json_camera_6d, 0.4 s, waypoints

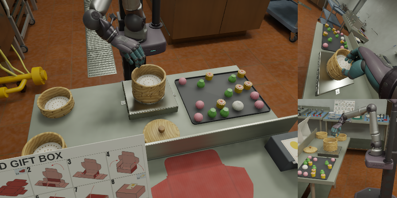R -56 -160 967, 23 72 65, 93 4 -37, 28, tips 15 25 124, 21 69 126, 4 68 125, -13 69 122, -27 71 109. Base. Camera 775, 0 -69 -72
{"arm": {"position": [-0.056, -0.160, 0.967], "rotation": [0.298, -0.692, 0.658, 0.926, 0.043, -0.374], "gripper": 0.028, "thumb": [0.015, 0.025, 0.124], "index": [0.021, 0.069, 0.126], "middle": [0.004, 0.068, 0.125], "ring": [-0.013, 0.069, 0.122], "little": [-0.027, 0.071, 0.109]}, "base": [0.000, 0.000, 0.000]}

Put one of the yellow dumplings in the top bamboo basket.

{"arm": {"position": [-0.056, -0.161, 0.966], "rotation": [0.297, -0.693, 0.657, 0.926, 0.042, -0.374], "gripper": 0.035, "thumb": [0.015, 0.016, 0.126], "index": [0.020, 0.080, 0.127], "middle": [0.004, 0.058, 0.117], "ring": [-0.012, 0.062, 0.118], "little": [-0.027, 0.068, 0.109]}, "base": [0.000, 0.000, 0.000]}
